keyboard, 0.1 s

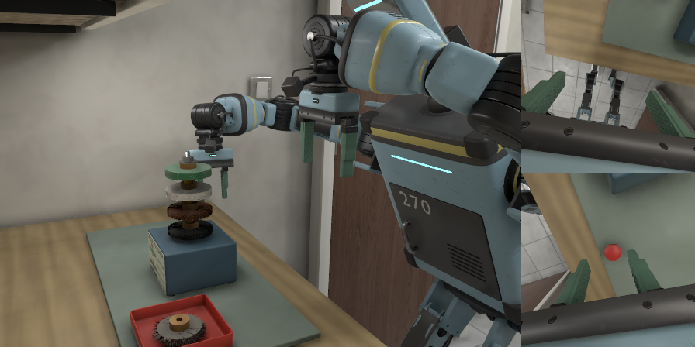R -124 364 1173, 5 99 -15, -94 0 -33, 51. L 114 181 780, 0 100 0, -44 0 90, 110. Base. Camera 507, 0 25 97, 100 -1 0

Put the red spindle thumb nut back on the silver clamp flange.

R> a2 f15 w3 i2 q3 j1
